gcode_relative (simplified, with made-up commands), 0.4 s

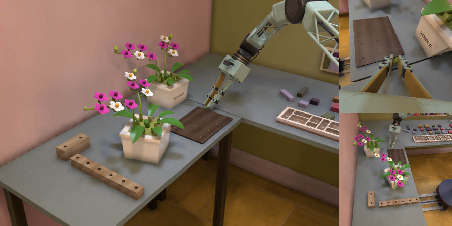R 915 -427 23, 27 58 -77, 91 -42 0, 15. Camera 65 1077 921, 51 -71 -49, -81 -59 1

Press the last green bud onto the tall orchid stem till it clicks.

G91 G1 X1.2 Y21.1 Z30.4 A-3.3 B0.0 C0.7 S0.0
